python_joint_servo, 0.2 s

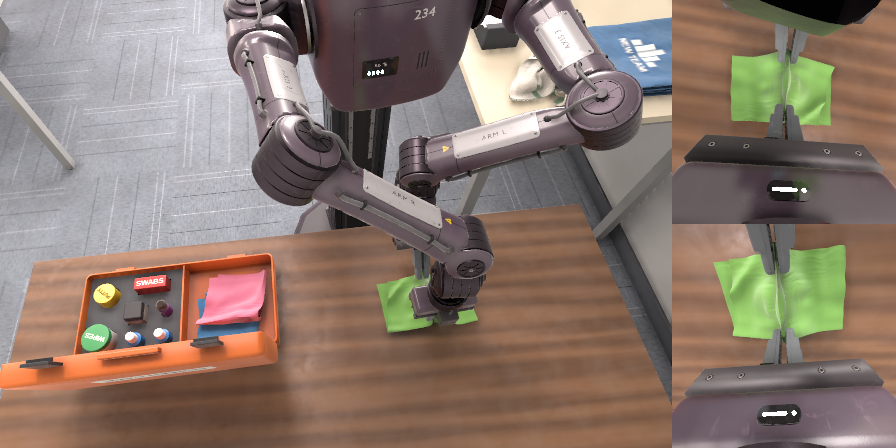R joints 96 3 -125 78 -58 15 -9, 488 -7 54, -5 1 -100, 9 100 0, 7. L joints 89 4 -123 113 -68 -48 16, 396 2 57, 57 -5 -82, -9 -100 0, 3. Torso joints 764. Base. Camera 740 -258 939, -49 11 -86, 25 97 -2
right.servo_j([1.670, 0.053, -2.176, 1.353, -1.005, 0.264, -0.149])
right.gripper.move(0.007)
left.servo_j([1.549, 0.067, -2.149, 1.977, -1.193, -0.833, 0.271])
left.gripper.move(0.003)
torso.move(0.764)
base.move(0.000, 0.000, 0.000)

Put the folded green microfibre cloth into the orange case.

right.servo_j([1.671, 0.053, -2.176, 1.353, -1.006, 0.266, -0.151])
right.gripper.move(0.005)
left.servo_j([1.548, 0.065, -2.148, 1.976, -1.197, -0.833, 0.276])
left.gripper.move(0.001)
